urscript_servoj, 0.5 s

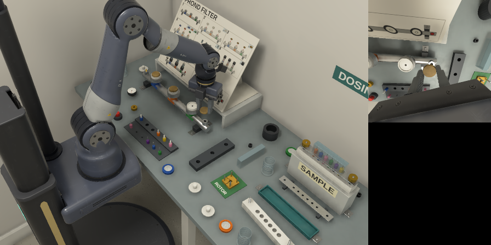R joints 8 29 96 -1 55 -29, 463 -56 919, 0 -1 -100, 37 -93 1, 33. Torso joints 472. Base. Camera -233 -850 1892, 43 57 -70, 79 -61 -1
servoj([0.1334, 0.5026, 1.6818, -0.0130, 0.9551, -0.5101])
rq_move(179)
set_torso([0.472])
set_base([0.000, 0.000, 0.0000])

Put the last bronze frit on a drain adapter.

servoj([-0.0310, 0.4896, 1.6985, -0.0065, 0.9563, 0.0229])
rq_move(183)
set_base([0.000, 0.000, -0.0002])
